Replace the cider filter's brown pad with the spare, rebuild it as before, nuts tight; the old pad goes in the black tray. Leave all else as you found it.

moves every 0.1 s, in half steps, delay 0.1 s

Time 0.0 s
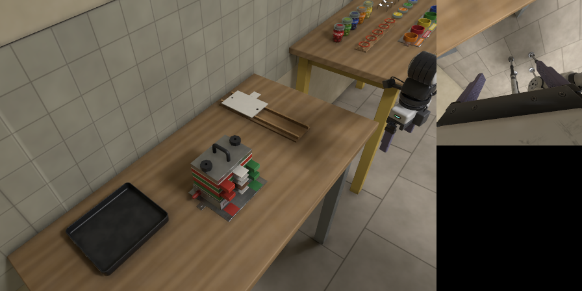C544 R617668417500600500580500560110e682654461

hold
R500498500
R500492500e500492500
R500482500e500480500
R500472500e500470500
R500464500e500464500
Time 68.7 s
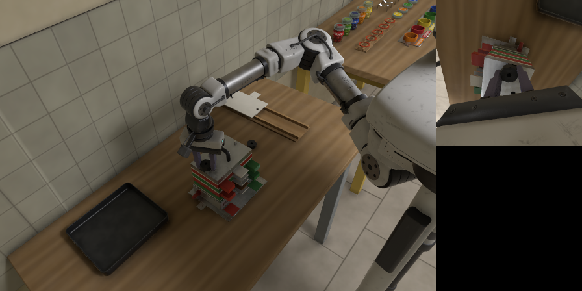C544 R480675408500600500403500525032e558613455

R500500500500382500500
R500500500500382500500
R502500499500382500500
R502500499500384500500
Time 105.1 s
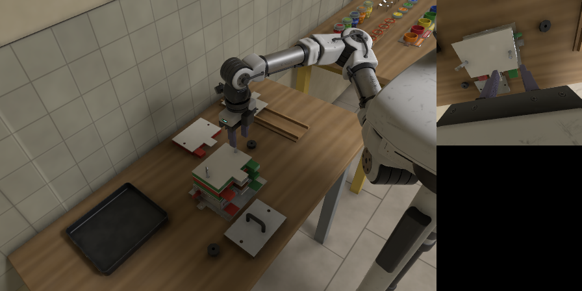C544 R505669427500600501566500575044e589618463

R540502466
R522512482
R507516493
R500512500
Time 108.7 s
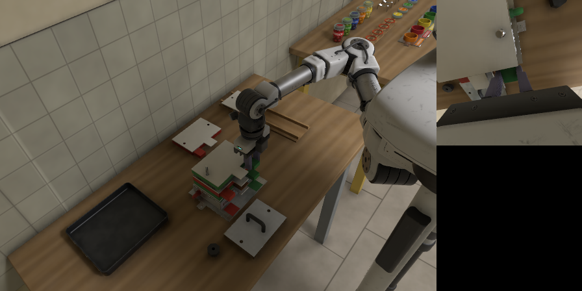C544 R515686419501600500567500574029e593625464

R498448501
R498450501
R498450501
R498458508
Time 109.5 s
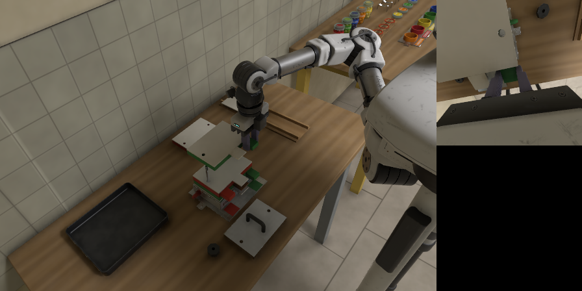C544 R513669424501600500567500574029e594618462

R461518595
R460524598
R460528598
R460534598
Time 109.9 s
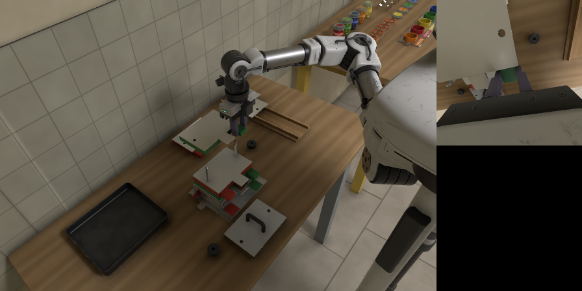C544 R506671440501600499567500574029e592622463

R461540595
R461546593
R463554587
R467566580
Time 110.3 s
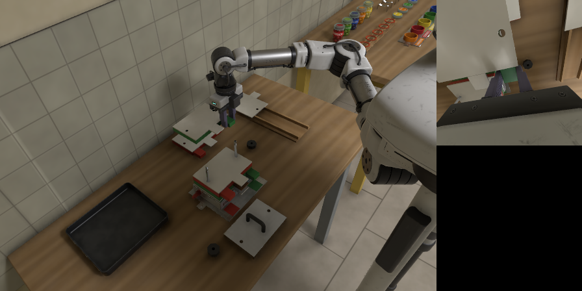C544 R497680462501600499567500574029e587628464

R470576569
R477582550
R485580533
R492564517
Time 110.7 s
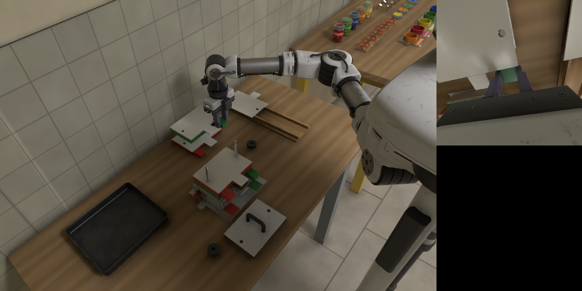C544 R491695477501600499567500574029e580636465

R496542505
R497524499
R499516498
hold
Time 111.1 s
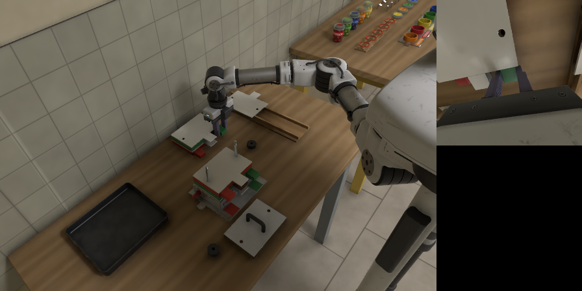C544 R489706479501600500567499574029e579641465

R502504499
hold
hold
R502504499500500500515
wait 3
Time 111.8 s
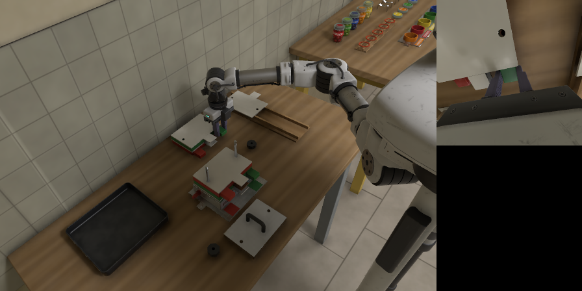C544 R489706479500600500567500574029e579642465

R500502500
hold
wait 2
R500488500
R500470500
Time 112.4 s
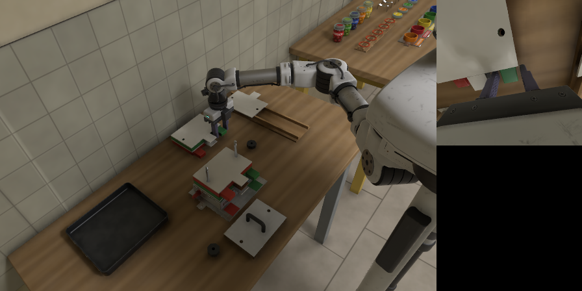C544 R489707479500600500567500574044e579642465

R501446497
R501426490
R501416468
R503418444
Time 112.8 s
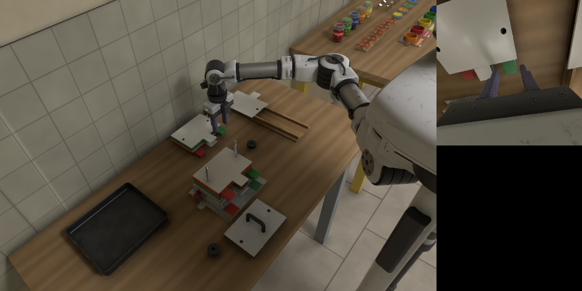C544 R489697478500600500567500574044e580637465

R503428422
R504440408
R505452398
R504458394e498480497
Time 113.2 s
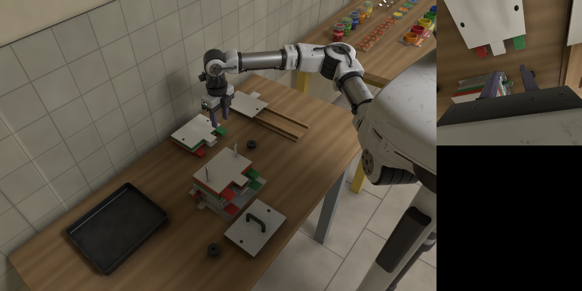C544 R490681463500600501567500574044e581628464

R505464391e488482496
R505472391e483486496
R504474389e477480493
R504476389
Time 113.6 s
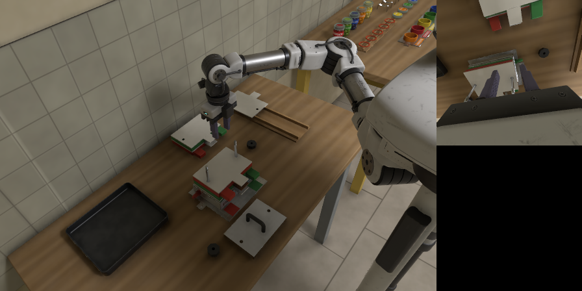C544 R492674441500600501567500574044e579624463

R505478388
R505480388
R504482389
R504486394
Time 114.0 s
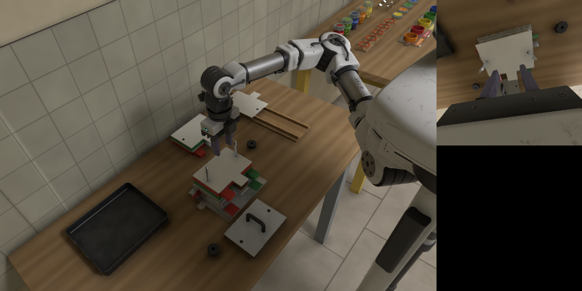C544 R493670420500600501567500574044e572619461

R504496412
R505506436
R502512466
R500516488
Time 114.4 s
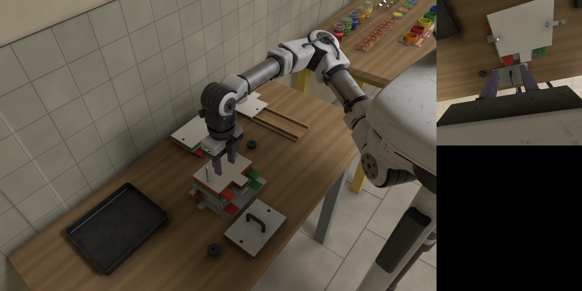C544 R494668399500600500567500574044e563615458

R499512498
hold
hold
hold
hold
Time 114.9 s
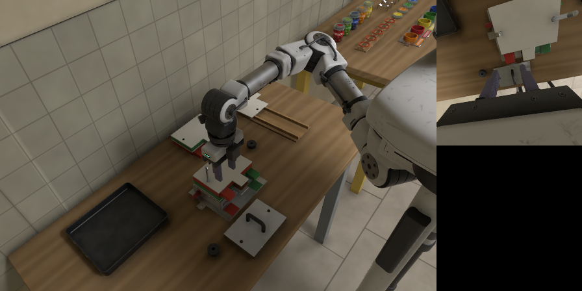C544 R494670397500600500567500574044e562616457

R500510500
R502524499
R502546499
R500564500
R500576500
